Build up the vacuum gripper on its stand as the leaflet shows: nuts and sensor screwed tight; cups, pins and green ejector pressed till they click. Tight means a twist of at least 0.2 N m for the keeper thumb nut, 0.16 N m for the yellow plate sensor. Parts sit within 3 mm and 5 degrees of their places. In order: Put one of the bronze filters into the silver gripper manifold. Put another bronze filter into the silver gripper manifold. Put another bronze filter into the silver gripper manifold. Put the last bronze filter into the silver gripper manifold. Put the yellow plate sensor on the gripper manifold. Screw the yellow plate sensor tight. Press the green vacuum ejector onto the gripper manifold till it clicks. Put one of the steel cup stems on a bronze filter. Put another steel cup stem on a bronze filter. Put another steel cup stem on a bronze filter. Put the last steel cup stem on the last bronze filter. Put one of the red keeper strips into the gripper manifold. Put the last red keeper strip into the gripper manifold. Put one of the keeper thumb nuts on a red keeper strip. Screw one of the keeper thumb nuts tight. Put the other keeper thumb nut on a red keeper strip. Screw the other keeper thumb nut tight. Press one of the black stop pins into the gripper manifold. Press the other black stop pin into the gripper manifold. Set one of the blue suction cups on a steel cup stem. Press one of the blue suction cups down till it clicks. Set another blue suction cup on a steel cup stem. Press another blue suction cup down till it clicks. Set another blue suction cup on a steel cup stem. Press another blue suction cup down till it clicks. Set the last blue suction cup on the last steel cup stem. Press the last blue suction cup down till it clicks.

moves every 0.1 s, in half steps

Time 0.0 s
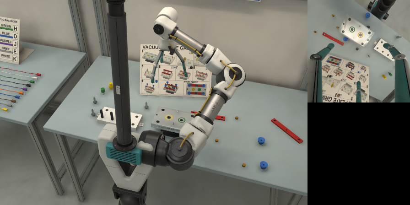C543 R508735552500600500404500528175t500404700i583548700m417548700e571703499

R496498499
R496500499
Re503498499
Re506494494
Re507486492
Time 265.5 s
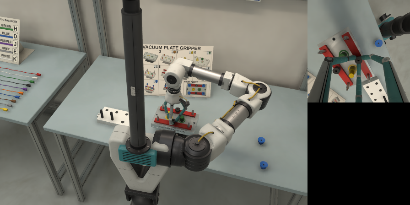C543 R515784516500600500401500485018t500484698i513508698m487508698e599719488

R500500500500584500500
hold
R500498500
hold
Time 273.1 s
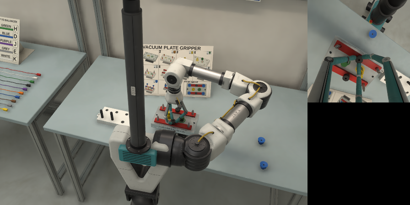C543 R515784517500600500403500526019t500484698i516508699m488508698e599718488

hold
Rt500509497i486492495m514493495
R497498497500502500500t500503499i495497498m505498498
R497498497500500500500t500499500i501500500m499500500
R497498497500472500500t500499500i501500500m499501500
R497498497500436500500t500499500i502501500m499501500
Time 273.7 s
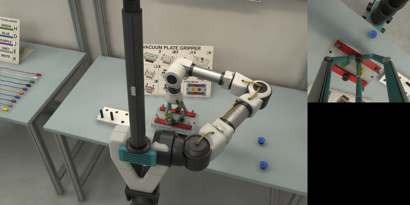C543 R515784516500600500403500524023t500482698i517509699m486508699e599718488

R499498497500396500500t500498500i502501500m499501500
R498498499500370500500t500497500i503502500m498502500e503508497
R498498499500354500500t500498500
R496498499501348498500m499501499
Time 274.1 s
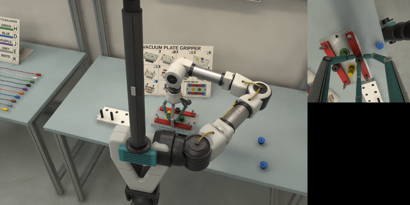C543 R515784516500600500411499455029t500479698i520511699m483510699e599719488

R496498499500346500500t500498500m497501500
R496498499500344500500t500497501m497501501
R498498499500344500500i501501500m497501501
R498498499502344501500e506510495
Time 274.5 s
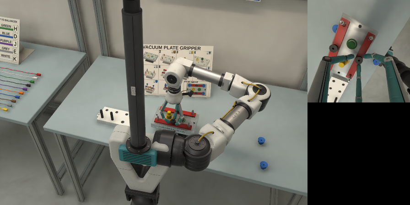C543 R515784516500600499473499404034t500476699i521512699m480511699e599721489

R496498499502344501500t500499500
R497498497502344501500
R497498497500344500500
R499498497500344500500
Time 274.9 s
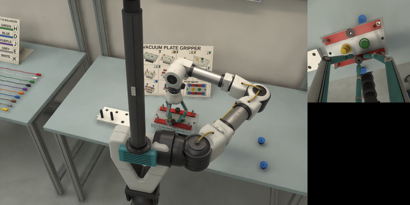C543 R515784516500600500552500415035t500476699i521512699m480512699e599723489

R498498499500344500500e503508497
R498498499500344500500
R496498499500344500500
R497498497500344500500
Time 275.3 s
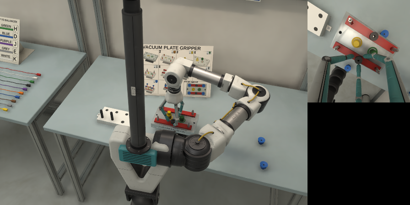C543 R515784516500600500598500481035t500475699i521512699m480512699e598724489

R496498499500344500500
R499498497500344500500e506510495
R498498499502344501500
R498498499500344500500
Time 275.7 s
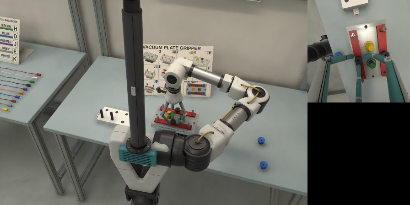C543 R515784516500600500580500560035t500475699i521512699m480512699e598726490

R498498499500344500500
R496498499500344500500e503506497
R496498499500344500500
R497498497500344500500
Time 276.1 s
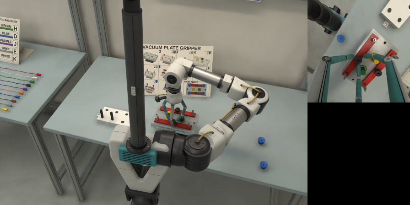C543 R515784517500600500520500598035t500475699i521512699m480512699e598727490

R499498497500344500500
R499498497500346500500t500502500i498499500m502499500
R498498499500358500500t500508500i493496500m507496500
R497498497500376500500t500501500i498499500m502499500e504504495
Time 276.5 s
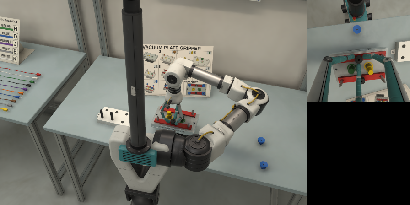C543 R516784516500600500443500582029t500479699i518511699m482510699e598728490

R496498499500416500500t500508498i489494497m511494497
R496498499500460500500t500504500i497499500m503499500
R498498499501514498500t500503501i502501501m498501501
R499498497501558498500t500503499i494495498m507497498
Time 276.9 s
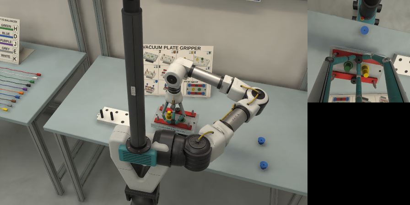C543 R515784516500600500422500562023t500483700i516510699m485509699e598728490

R498498499500600500500t500511495i483489493m518490493
R496498499500628500500t500519492i472484487m526484488
R497498497500644500500e508496494
R497498497500652500500i474486488m523485489
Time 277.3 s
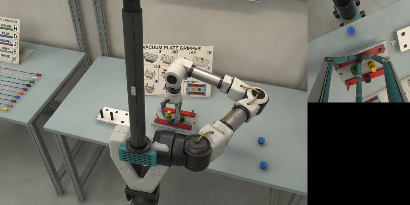C543 R515784516500600500476500597018t500484698i514508698m488508698e598728490

R497496497500654500500i474486489
R496496499500656500500m523484489
R496496499500656500500e506492494
R496496499500656500500
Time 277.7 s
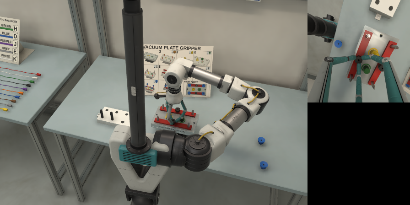C543 R516784516500600500555500584018t500484698i513508698m487508698e598727490

R496496499500656500500
R496498499500656500500
R496498499500656500500e504488493
R496496501501656498500
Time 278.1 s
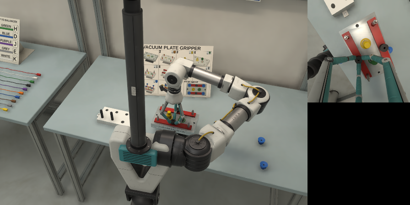C543 R515784516500600499599501516018t500484698i513509698m487508699e598726489

R496496501501656498500i476485489
R497496501501656498500
R497498501502656501500
R497496501502656501500
